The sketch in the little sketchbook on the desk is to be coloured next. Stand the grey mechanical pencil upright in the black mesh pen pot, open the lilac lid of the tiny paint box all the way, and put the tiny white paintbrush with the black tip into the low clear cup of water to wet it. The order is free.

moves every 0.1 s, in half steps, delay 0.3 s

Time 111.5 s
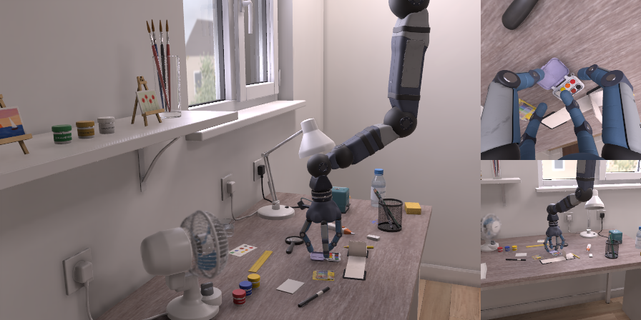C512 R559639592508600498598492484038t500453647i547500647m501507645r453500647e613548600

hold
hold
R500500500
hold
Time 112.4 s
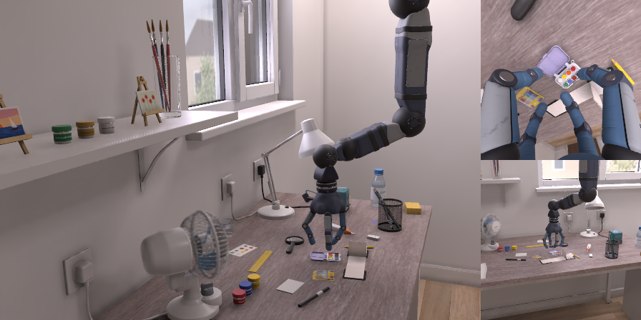C512 R561633588504600494598495480042t500451646i547500647m500509646r453500647e620548600

R550504453482510509500
R543504460486510507500
R525502476492506505500
hold
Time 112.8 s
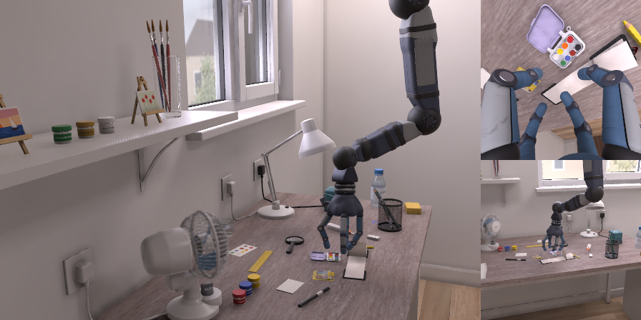C512 R572634578496598482596499474042t500451646i547500647m500509646r453500647e631547600

R499500498498500501500
hold
R501502502
R503504512
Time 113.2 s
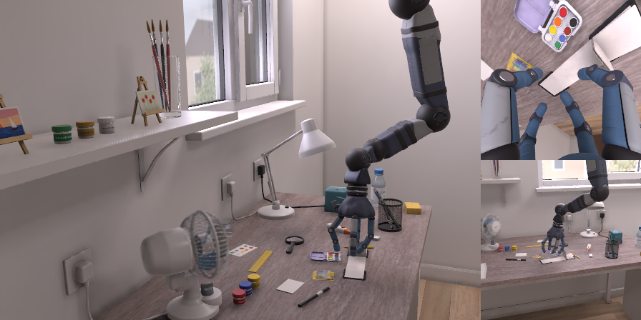C512 R576634574493597477595500470042t500451646i547500647m500509646r453500647e638545602

R509506525
R512506533
R510504534499500498500
R510502534
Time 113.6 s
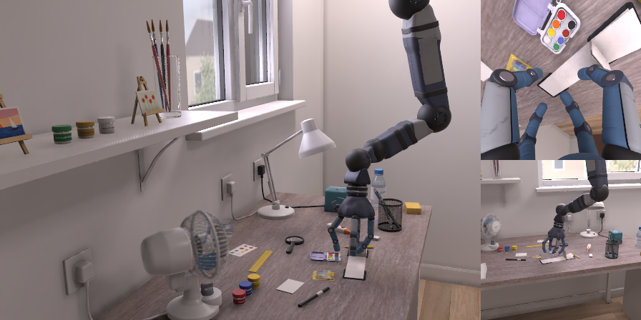C512 R576635575493597477595500470042t500451646i547500647m500509646r453500647e638545601

R511502536500500500500
R512506533
R510510529
R508512523
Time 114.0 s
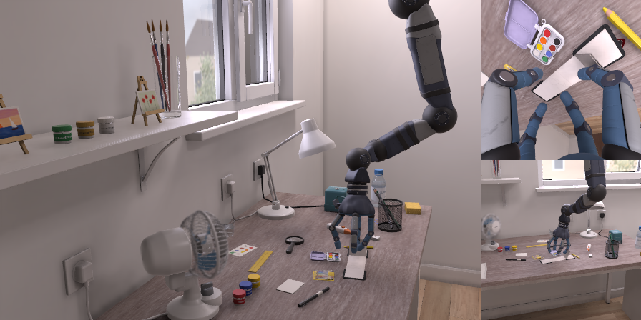C512 R579636583493597476595499470042t500451646i547500647m500509646r453500647e640545595

R507510517
R503510512
R502512511
R502512511
